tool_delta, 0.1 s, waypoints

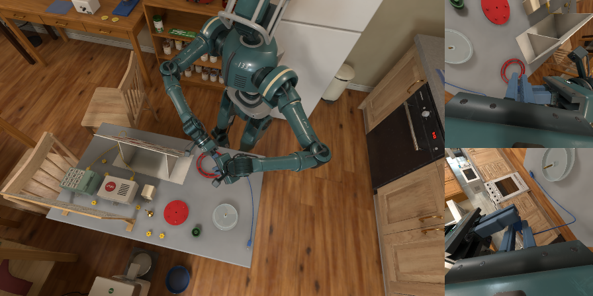R 31 854 381, 62 46 -63, -23 88 42, 15. L 6 851 360, -42 86 29, -43 -47 77, 7. Base. Camera 1151, 3 88 48, 100 -4 0

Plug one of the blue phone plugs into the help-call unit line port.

R500500500499500501485 L500500500500500500520 B500500500
